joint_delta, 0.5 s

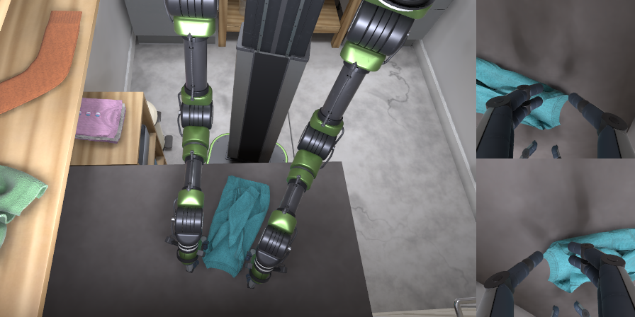R joints -9 11 84 -3 -59 -159, 587 -120 66, -6 18 -98, -99 14 9, 38, tips 0 -28 146, 12 27 147, -12 27 147. L joints -15 16 78 -2 -57 -160, 599 56 69, -8 -17 -98, 100 1 -9, 38, tips 0 28 146, 12 -27 147, -12 -27 147. Torso joints 721. Base. Camera 734 -39 1186, -42 -1 -91, -17 98 7

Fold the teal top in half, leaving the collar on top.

R480513421485563529499t500500500i500499500m500499500 L478524402482574533501t500499500i500500500m500500500
